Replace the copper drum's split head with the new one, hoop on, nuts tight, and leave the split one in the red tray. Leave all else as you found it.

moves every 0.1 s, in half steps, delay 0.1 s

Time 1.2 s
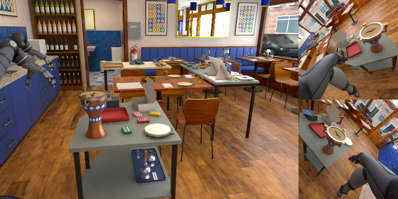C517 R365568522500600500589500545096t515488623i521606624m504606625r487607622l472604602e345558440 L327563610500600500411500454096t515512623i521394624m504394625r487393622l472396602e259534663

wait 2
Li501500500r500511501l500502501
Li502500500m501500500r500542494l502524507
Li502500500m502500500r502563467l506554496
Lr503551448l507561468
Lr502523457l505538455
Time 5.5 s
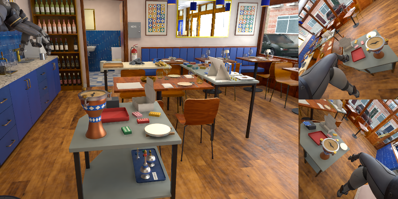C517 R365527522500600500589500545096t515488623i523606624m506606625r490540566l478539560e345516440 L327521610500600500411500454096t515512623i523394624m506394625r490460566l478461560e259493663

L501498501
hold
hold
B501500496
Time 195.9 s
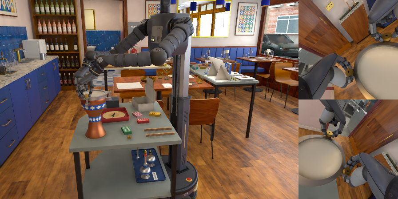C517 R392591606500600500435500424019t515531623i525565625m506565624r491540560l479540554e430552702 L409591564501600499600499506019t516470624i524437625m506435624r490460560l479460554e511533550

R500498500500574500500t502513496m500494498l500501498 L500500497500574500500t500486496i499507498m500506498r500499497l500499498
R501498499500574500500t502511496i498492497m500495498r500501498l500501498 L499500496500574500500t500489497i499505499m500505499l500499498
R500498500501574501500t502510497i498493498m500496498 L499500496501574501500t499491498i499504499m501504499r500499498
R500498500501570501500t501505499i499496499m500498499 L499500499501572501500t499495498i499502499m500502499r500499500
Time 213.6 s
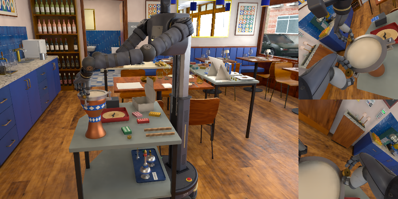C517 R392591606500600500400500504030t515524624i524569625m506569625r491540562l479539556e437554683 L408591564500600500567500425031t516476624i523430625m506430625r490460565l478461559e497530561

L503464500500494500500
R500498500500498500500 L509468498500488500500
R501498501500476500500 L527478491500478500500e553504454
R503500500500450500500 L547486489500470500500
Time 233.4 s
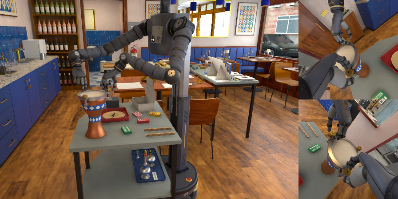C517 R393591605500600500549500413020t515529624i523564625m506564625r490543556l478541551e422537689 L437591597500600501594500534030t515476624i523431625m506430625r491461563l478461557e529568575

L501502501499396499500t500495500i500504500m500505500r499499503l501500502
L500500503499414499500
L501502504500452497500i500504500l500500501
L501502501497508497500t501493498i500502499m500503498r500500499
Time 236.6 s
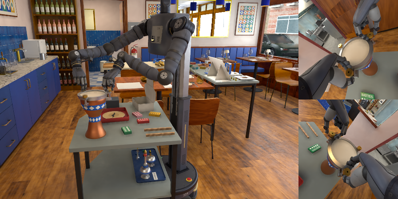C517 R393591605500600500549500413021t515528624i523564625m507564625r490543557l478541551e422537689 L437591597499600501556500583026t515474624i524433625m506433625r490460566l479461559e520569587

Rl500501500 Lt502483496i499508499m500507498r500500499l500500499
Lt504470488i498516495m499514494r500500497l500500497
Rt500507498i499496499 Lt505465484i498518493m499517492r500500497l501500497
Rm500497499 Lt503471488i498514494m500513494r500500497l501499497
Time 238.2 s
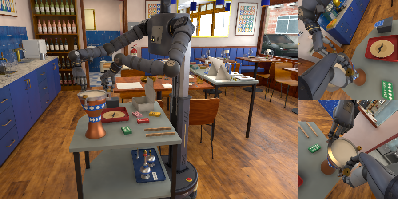C517 R393591605500600500549500413022t515527624i523564625m507565625r490542559l478541553e422537689 L437591597500600499575499434021t515471624i524435625m506435625r490458557l478458551e526547552

Rt501511498i499495499m500495499l500500501 L497502500500596500500t500496500i500502500r500501501l500500501
Rt501513497i499494498m500494498r500501498l500500498 L499500501501582501500t500499500i500501500m500500501r500500499l500499499
Rt501510497i499495498m500495498 L499500501501546499500t499501500i500499500m500498500
Rt500507498i499497499m500497499r500501497l500501498 L500500500501492499500t499502500i500497500m500497500
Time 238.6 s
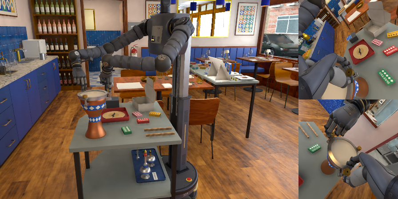C517 R393591605500600500549500413020t515528624i523564625m507564625r490542559l478541553e422537689 L437591597499600500521500402023t516472625i524435625m506435625r490458558l478458552e514543555

Rt500505499m500498499 L501502501500444500500t499503500i500497500m500496500
Rt500506499m500497499 L503502500500414500500
Rt500509498i500495499m500496498 L503498500500402500500
L501498501500402500500i500499500r500501502l500500501e555530501
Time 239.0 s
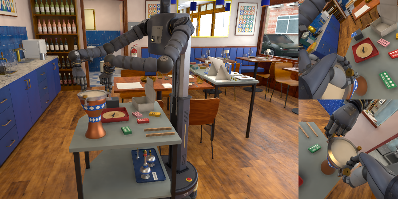C517 R393591605500600500549500413021t515528624i523564625m507564625r490543557l478542552e422537689 L437591597500600500561500421029t515475625i524432625m506431625r490458557l478458552e526546552

Rt500509498i500496499l500500499 L500500503501402501500r500500503l501502504
Rt500508498i499497499 L500500503500398500500i500499500r500501504
Rt500507498m500497499 L501500501500394500500m500499500l500501502
Rl501500500 L500500503500392500500r500500502l501501503
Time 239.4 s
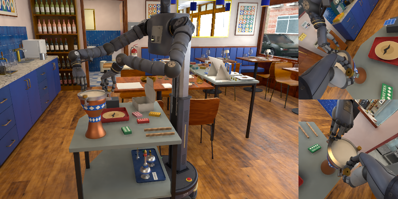C517 R393591605500600500549500413021t515528624i524564625m507564625r490543557l478542551e422537689 L437591597500600500598500482030t515476625i524431625m506431625r490459561l478460555e532556558

Rt500508498 L500500503500388500500r500500502l501501503
Rt500510498i499496499m499496499 L499500501499386499500r500500502
Rt501512497i499495498m499495498 L500502500499388499500t500497500i500502500m500502500r500501504l500500502
Rr499501499 L501502501499402499500t500495500i500505500m500505500
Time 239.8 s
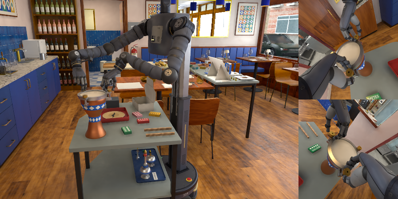C517 R393591605500600500549500413021t515528624i523564625m506564625r490543557l478542551e422537689 L437591597499600501580500560030t515476625i524431625m506430625r490459563l479461558e524567577

Rt501510498i499495499 L503502503499424499500e450510567
Rt501511497i499494499 L501502501497474497500i500501500m500501500
Rt501512497 L500500500497530497500t501488497i499505499m500505498r500500498l500500499
Rt500511497 L501500499500574497500t502480493i499509497m500509496r500500497l501500497
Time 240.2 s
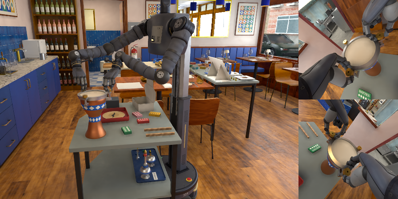C517 R393591606500600500549500413020t515529624i523564625m506564625r489543556l478542551e422537689 L437591598499600500550501586023t515472625i524434625m506433626r490460566l478461559e519568584

Rt500509498 L503500497501600499500t502480493i499509497m500509496e552474412
Rt500508498i500495499m501496499 L503500497500610500500t501482494r500500497l501499497
L500500497500614500500t500483495m499509498r500500497
Rt500507498i499496499m500497499 L500500497500614500500m499508498l500500498
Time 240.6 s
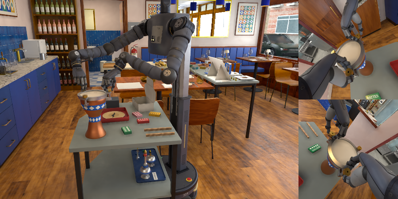C517 R393591605500600500549500413021t515528624i524564625m506564625r489543556l478542551e422537689 L437591598500600500596500528019t516469624i524436625m507434624r490460562l479460556e530560564

Rt500506498i499497499m500498499 L500500497500614500500t499484495i499507498r500500497l500500498
Rt500505499r500499501l500500501 L499500499501608499500t499485496i499506499m500506498l500500498
Rt500506499 L497500497503602500500t499487496i499505499r500499497l500499498
Rt501510498i499496499m500496499 L497500497503600500500t499488496m500505498l500499498e457450477
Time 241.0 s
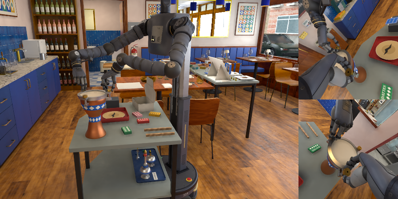C517 R393591605500600500549500413021t515528624i523564625m506564625r490543557l478542552e422537689 L437591597501600499587499450020t516470624i524436625m506435625r490460559l479460553e528548552

Rt501511498i499495499 L496500498501602499500t499490497i499504499m500504499r500499498
Rr500501499l500500499 L496500498500598500500t499494498i500502499m500502499r500500499
Rt501508498i500496499 L494500500501584501500t500499500i500501500m500501500r500500501l500500501
Rt500506498i500497499m500498499 L496500501503552500500t500501500i500499500m500499500
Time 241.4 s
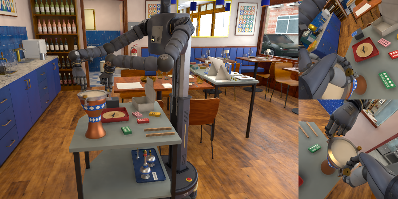C517 R393591605500600500549500413021t515528625i523564625m506564625r490543557l478542552e422537689 L437591597500600499540499408021t516471624i524436625m506434625r490459557l478459552e519542552

Rt500505499i500498499l501500501 L497500500501498499500t499502500i500498500m500497500
Rt500504499m500499499r500499502l501499502 L500500500500450500500t499503500i500496500m500496500
Rt500505499i499497499m500498499 L501498501500418500500
Rt500508498i499495499m500496499 L504498502501404501500t500502500m500499500l500501500e564526487
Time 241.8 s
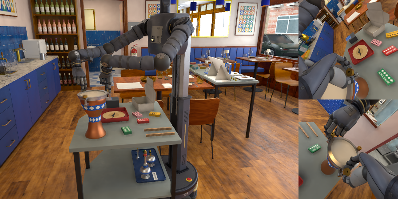C517 R393591605500600500549500413022t515528624i524564625m506565625r490543558l478541552e422537689 L437591597500600499543499410027t516474624i524433625m506431625r490459558l478459553e521543551

Rt500511498i499494499m500495499r500500499l500501499 L501498501501400501500r500501503l500500502
Rt500512497r500501498 L501500501501400501500t499501500i500499500r500502503l500500503
Rt500510498i499495499 L500500503500400500500r500500505l500500503
Rt500507498i499497499m500498499l500500499 L500500503500396500500l500500503
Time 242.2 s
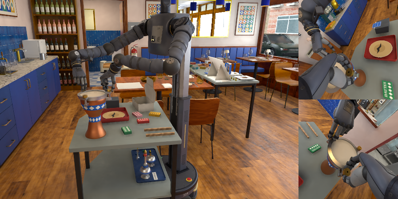C517 R393591605500600500549500413020t515528624i524564625m506564625r490543557l478542552e422537689 L437591597500600500592500462030t516476624i524431625m506430625r490461561l478459555e531551553

Rt500505499i499498499m500499499l501500500 L499500501500390500500r500499503
Rt500503499r500499501l501499501 L500500500500388500500r500500503l501501503
Ri500499499r500499503l501499502 L499500501500386500500
Rt500505499i500498500m500498500r500499503l501499503 L499502501499386499500t500498500i500501500m500501500l501501502
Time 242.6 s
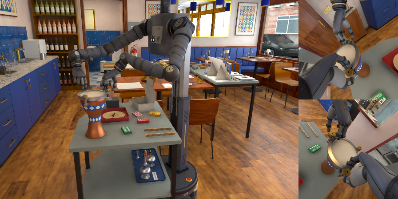C517 R393591605500600500549500413022t515528624i523564625m506565625r490542557l478541552e422537689 L437591597499600501592500540030t515476624i524431625m506431625r490460565l478460558e527563569

Rt500509498i500496499m500496499r500500501l500500501 L501502501499400499500t500495500i500504500m500504500
Rt501514496i499493498m500494498r500500499l500501499 L501502501497420497500m500504500
Rt501512497i499494498r500501497 L501502501499468496500t500499500i499500500m501500500
Rt500509498m500495499l500501498 L501502501500526497500t501488497i499505499m500505498r500500498l500500499
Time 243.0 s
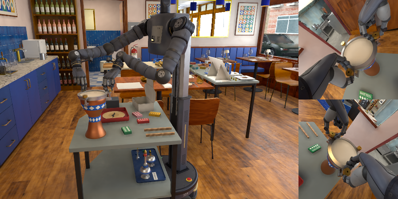C517 R393591606500600500549500413020t515529624i524564625m506564625r490542559l478541553e422537689 L437591598499600500549500587024t515472625i524434625m506433625r490460566l479461560e518567583

Ri499495499r500501498 L501502499499572499500t502476492i498511497m500511496r500500497l500500497e539484432
Rt500508498m500496499 L503500497499598499500t503471489i498514496m499514495
Rt500507498i499496499 L502500496500610500500t502474490i499511496m499512495r500500497l501500497
Rt500506499i499497499m500498499 L500500497500612500500t501476491i499511497r500500497
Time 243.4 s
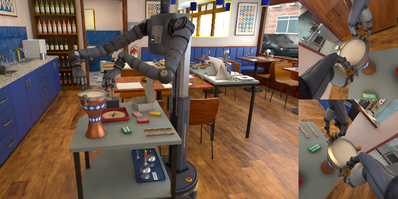C517 R393591605500600500549500413021t515528624i523564625m506564625r490543557l478542551e422537689 L437591598500600500587500549019t517469624i523436625m506434625r491460563l479461557e528562567

Rt500505499i500498499r500499501 L500500497500612500500t500479492i499509497m500510496l501499498
Rt500504499r500499502l501499501 L499500496501610499500t499482494i498507498m501509497r500500497l500500498
Rt500505499l501499502 L497500497501606499500t499484495i498505499m501508498l500500498
Rt500506498i499497499 L497500497501602501500t498486496m500507498r499500497l500500498e474440459
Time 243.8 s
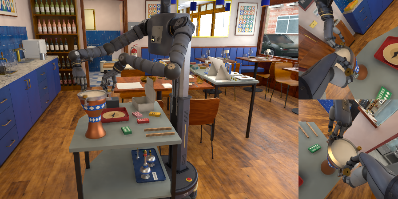C517 R393591605500600500549500413022t515528624i524564625m506564625r490542558l478541552e422537689 L437591597501600499595499470019t516470624i524436625m506434625r491460560l479460554e530550553

Rt501509498i499496499m500497499 L496500498501598501500t498487496i499504499m500506498l500499498
Rt501510497m500496498r500500498l500501499 L496500498501598499500t498489497i500503499m500505498r500499498
Rt501513497i499494499m500495498r500501498 L496500498501596499500t499492498i500502499m500503499r500499499
Rl500501498 L494500500503586500500t500497500i500501500m500501500r500500501
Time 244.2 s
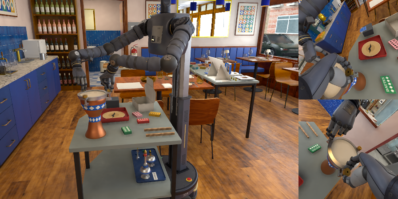C517 R393591605500600500549500413021t515528624i523564625m506564625r490542558l478541553e422537689 L437591597500600499552499414020t516470624i524436625m506434625r490460558l479460552e520542551

Rm500495498 L496500501501570501500t500501500i499500500m500499500l500501501
Rt501512497r500500499 L497500503500542500500t500502500i499498500m500497500
Rt501510498i499495499m500496499 Lt500503499i499497500m500496500
Rt500508498i499496499m500497499 Li500497500
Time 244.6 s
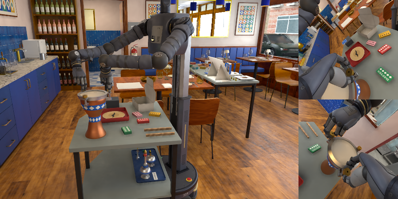C517 R393591605500600500549500413020t515529624i523564625m506564625r490543556l478542551e422537689 L437591597500600500513500401025t517473625i523434625m506433625r490460559l478460553e512540554

Rt500507499 Lm500499500
Rt500504499i500498499m500498499r500500501l500499501 L500498500500498500500
Rm500499500r500499502l501499502 L500498500500486500500t500501500
Rt500503499i500499499r500499503l501499503 L501500499500468500500r500500501l501500501
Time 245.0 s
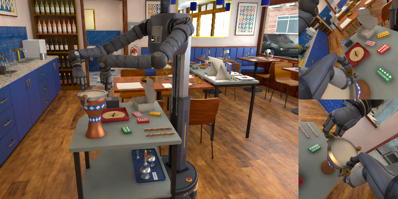C517 R393591605500600500549500413021t515528624i524564625m506564625r490542557l478541552e422537689 L437591597500600500517500401029t516475624i523432625m506431625r490460559l478460553e513540554

Rt500505499i499498499m500498499r500499503 L501502499500436500500t499501500r500500502e549506474
Rt500508498i499496499m500496498r500500501 L503500500500410500500i500499500l500500503
Rt500511497i499494499m500495498r499500499l500500499 L504500502501402501500m500499500r500500502l500500503e570536493
Rt501514496i499493498m500494498r499501498l500501498 L503498503501400501500r500500502l500500503e563566524
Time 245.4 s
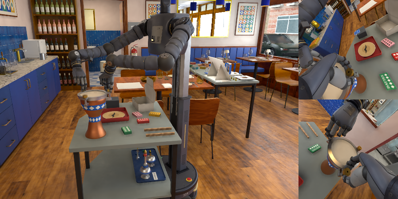C517 R393591605500600500549500413021t515528624i523564625m506564625r490542559l479541554e422537689 L437591597500600499568499427030t516476624i523431625m506431625r490460561l478461556e525544550

Rr500501497 L501500501500398500500r500500502l500500503
Rt501513497r500501498l500501498 L499498501500398500500r500500502e526556541
Rt501512497 L499498501501398501500r500500502
L500500500500398500500t499499500i500501500m500502500r500500503l501500502
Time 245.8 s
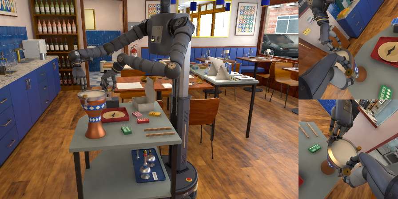C517 R393591605500600500549500413020t515529624i523564625m506564625r490543557l478542551e422537689 L437591597500600501600500492030t516476624i523431625m506430625r490460564l478461558e532557559

Rt500511498i499495499m500495499r500500499 L500500500499418501500t499497500i500504500m500504500l501500501
Rm500496499 L500500503497446500500
Rt500510498 L500502500499484499500t500497500i500504500m500504500
Rt500507498i500496499m500497499 L500502500499518499500i500503500m500503500
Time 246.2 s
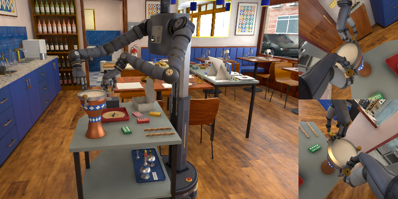C517 R393591606500600500549500413020t515529625i523564625m506564625r490543556l478542551e422537689 L437591598499600500595501532024t515473624i523435625m506433625r490460566l479461560e530563567

Rt500505498i500497499m500498499 L500502497499558499500t500501501m500499500
Rt500503499r500500501l501499501 L501502499500590497500t501488497i499505498m500505498r500499499l500500499
Ri499498499m500499499r500499503l501499502 L503502497501604499500t503471489i498513495m500514494r500500497l500500497
Rt500506499i499497499m500497499l501499503 L500500497500604500500t504463483i498518493m499518492
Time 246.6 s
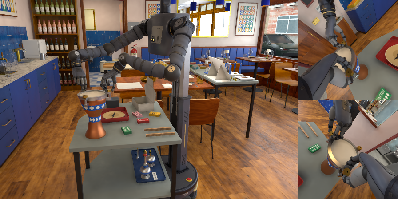C517 R393591605500600500549500413022t515527624i524564625m506564625r490542557l479541552e422537689 L437592597501600499597499476020t516470624i523436625m506435624r490460565l479461558e531554556

Rt500511498i499496499m500496499r500500501l500500501 L499498499501602501500t503468486i498517494m499516493r500500497l501500497
Rt501513497i499494499m500495499r500501499l500501499 L497498500503602500500m500516493r500500497l501499498
Rm500495498r500501498 L497498500503588500500t500484495i498508498m501508497r500500499l500500499e449462492
Rt501510497 L497498500501562501500t499500500i500499500m501500500r500500502l500500501
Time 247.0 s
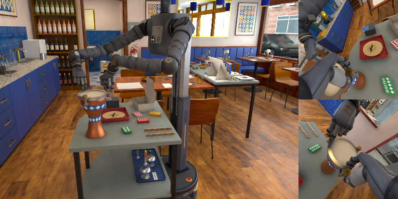C517 R393591605500600500549500413020t515529624i523564625m506564625r490543558l478542552e422537689 L437591597500600500558500419018t517470624i524437625m506436624r490460561l479460555e524545551

Rt500507498i499496499m500497499r500500498l500500499 L499498501500536500500t500501500i500498500m500498500r500500502
Rt500505498i500497499m500498499r500500499 L499498501500516500500t499502500i500497500m500497500l500500501
Rt500505499i500498499m500499500r500500501l500499501
Rt500505499r500499502
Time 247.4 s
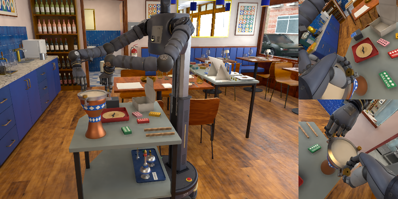C517 R393591605500600500549500413021t515528624i524564625m506564625r490543557l478541551e422537689 L437591597500600500544500410025t517473624i524433625m506433625r491460563l479460557e520543552

Rt500509498i499496499m500497499
Rt500511497i499495499m500495498r499500500 L500500500500486500500t500500499
Rr499501499l501501499 L500500500500460500500
Rr500501498 L501500501500434500500e544530503
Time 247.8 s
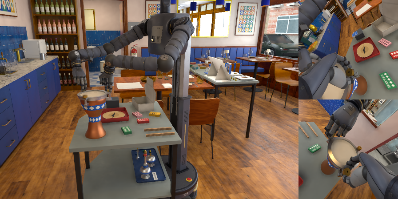C517 R393591605500600500549500413020t515529624i524564625m506564625r490542558l478541552e422537689 L437591597500600500556500417026t516474623i524433625m506433625r491460563l479460557e523544551

Rt500510498l500501499 L503500503500414500500e552560528
L501500501500406500500t499503501i500504501m501504501r500500503l500501503e546564539
L500500500501416501500
Rt500509498m500497499 L499498501501438501500t499498501i499501500m500501500
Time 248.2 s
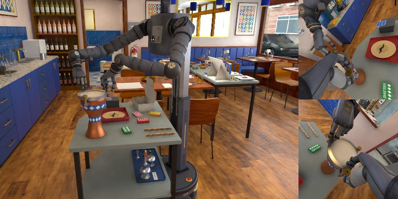C517 R393591605500600500549500413020t515528624i524564625m506564625r490543556l478542551e422537689 L437591597500600500594500466026t516476624i524435626m506435626r491460565l479461559e532555557

Rt500507498i499496499 L500500500500468500500t501476493i498510496m499510495r499499499l500499499
Rt500506499i499497499m500498499 L501500499497500500500t504459483i497519492m499518491r500500497l501500497
Rt500505499r500500501l501499501 L499500499497534500500t505460480i497520491m499519490r500500497l501499497
L499500499500562500500t504462482i497521492m499519491r500500497l501499497
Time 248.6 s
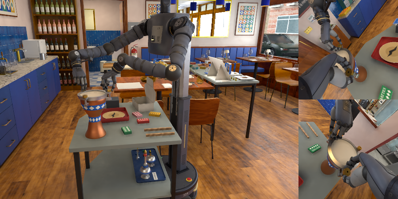C517 R393591605500600500549500413021t515528624i523564625m506564625r490543557l478542552e422537689 L437591597500600500595500469018t516470623i523437625m506437624r490460563l479461557e532556558

Rr500499502l501499502 L499500499500584500500t503465484i497519493m500517492r500500497
Rt500507498m500497499l500500501 L497500500500594500500t501470487i498517494m501514494r500500497l500500498
L497500500500588500500t500474490i498514495m501512495r500500497l500500498
Rt500508498r500501499l500500499 L497500500501570499500t499483494i499509497m500508497
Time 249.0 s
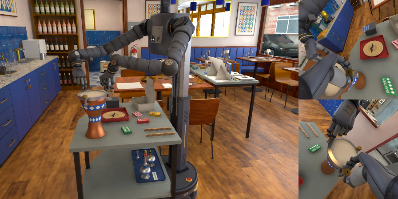C517 R393591605500600500549500413021t515528624i523564625m506564625r490542559l478541553e422537689 L437591597500600499559500419018t518470623i524437625m505438624r490460560l479460554e524548554

Rt501509498i499495499m500496499 L499498501501538499500t499495498i499502499m500502499r500500501l500500501
Rt501511498m500495499r500501498l500501499 L499498501500514500500t499501500i499499500m500499500
Rt501511497i499494498l500501499 Lt499501500i499498500m500497500
Lt499502500i500497500m500496500
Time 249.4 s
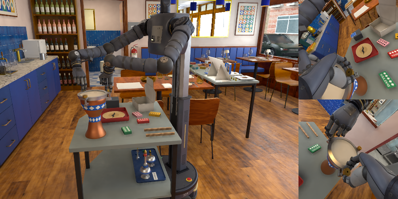C517 R393591605500600500549500413021t515528624i523564625m506564625r490543557l478542552e422537689 L437591597500600500544500410022t519473624i524435625m505436624r490460561l479460555e520546554

Rt500508498i500496499m500497499 Lt499504500i500496500m500495500r500500501
Rt500507499i500497499m500498499 Lt497504500i500496500r500500502l500500502
Rt500506499 Lm501497501r500500503
Rr500500501l501500501 Lt498501501r500499503
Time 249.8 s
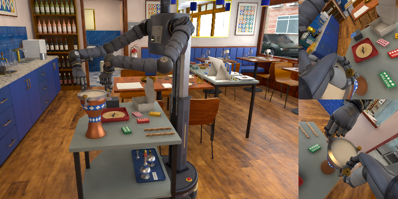C517 R393591605500600500549500413021t515528625i524564625m506564625r490543557l478542551e422537689 L437591597500600500544500410031t516477624i524431625m505431624r491460563l478460557e520546554

Rl501499501 Lr500500502l500500502
Rt500505499r500499502l501499502 Lr500500502
Lt499500500
Ll501501501
L500500500500494500500
L500500500500470500500
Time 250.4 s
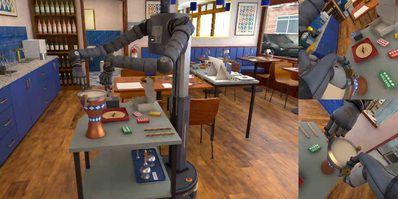C517 R393591605500600500549500413021t515528625i524564625m506564625r490542559l479541553e422537689 L437591597500600500544500410032t515477624i524430625m506430625r491460566l479461559e520546554

L503500500500442500500e541522498
L503502500501418501500e555546515
L501500501501404501500t500495500i500503500m500504500e551556529
L501498501500410500500i500504500m500505500
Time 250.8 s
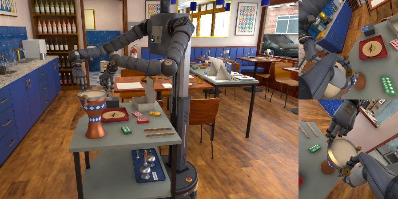C517 R393591605500600500549500413021t515528625i524564625m506564625r490542559l479541553e422537689 L437592597500600500580500440032t515477624i524430625m506430625r491460566l479461559e530554557

L499498501499428501500t500495500m500505500
Rt500506498 L499500499499458501500t500495500i500504500m500504500
L500500500500490500500t500499500i500499500m501500500
L500500500500526500500t502481494i499507498m500508497r499500499l500500499
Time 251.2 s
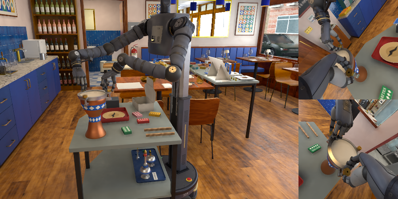C517 R393591605500600500549500413021t515528624i524564625m506564625r490542559l479541553e422537689 L437591597500600500598500479023t515473625i524434625m506435626r491460566l479461559e533559561

Rt500510498i499495499m500496499r499500499l500500499 L500502500500556500500t504466485i498515494m499516492r500500497l500500497
Rt501514497i499494499m500494498r499501498l500501499 L500502500500582500500t505463483i498518494m499518492
Rt501515496i499493498l500501498 L499500501500596500500t503467486i498516495r500500497l501500497
Rt501513496i499494498m500495498r500501498 L497498503500590500500t500474490i498513496m500513495r500500497l501499498
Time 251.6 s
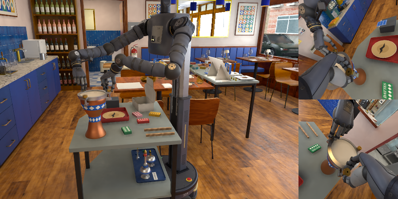C517 R393591605500600500549500413020t515528624i524563625m506564625r490542558l478541552e422537689 L437591597500600500579500438018t518469624i525436625m505437624r491460563l479461557e527551555

Rt500510498i499496499m500497499 L498498504501574499500t497483495i498509498m500508497
Rt500507498i499497499 L500498503501544499500t497493498i499503499m500502499r500500501l500500501
L501498501500518500500t498500500i500499500m500498500
Rt500506498m500498499r500500501l500500501 L503498503t497501499i501498499m500496500
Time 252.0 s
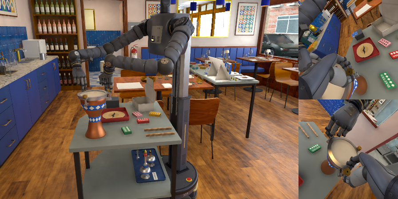C517 R393591605500600500549500413021t515528624i524564625m506564625r490543556l478542551e422537689 L436591597500600500545500411019t521471624i524435625m505438624r491460562l479460556e520547555

Rt500507498 Lt497502500i501497500m500496500
Rt500510498i499495499m500496499 Lt498502499i500496500m500496500
Rt501513497i499494498m500494498r500500499 Li500498500
Rt501515496i499493498l500500499 Lt500501500
